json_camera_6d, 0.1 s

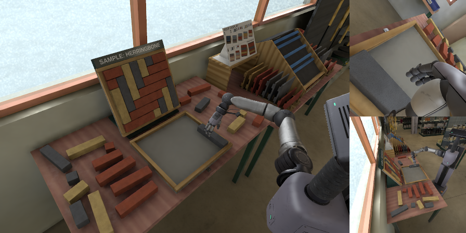R 222 85 1200, -5 75 66, -73 42 -54, 74, tips 12 -5 104, 18 82 105, 3 82 105, -10 83 102. Base. Camera 1720, 6 -75 -66
{"arm": {"position": [0.222, 0.085, 1.200], "rotation": [0.682, 0.505, -0.529, -0.730, 0.422, -0.538], "gripper": 0.074, "thumb": [0.012, -0.005, 0.104], "index": [0.018, 0.082, 0.105], "middle": [0.003, 0.082, 0.105], "ring": [-0.010, 0.083, 0.102]}, "base": [0.000, 0.000, 0.000]}

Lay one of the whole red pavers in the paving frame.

{"arm": {"position": [0.193, 0.081, 1.175], "rotation": [0.608, 0.542, -0.580, -0.793, 0.370, -0.485], "gripper": 0.074, "thumb": [0.012, -0.004, 0.105], "index": [0.018, 0.083, 0.105], "middle": [0.003, 0.082, 0.105], "ring": [-0.010, 0.083, 0.102]}, "base": [0.000, 0.000, 0.000]}
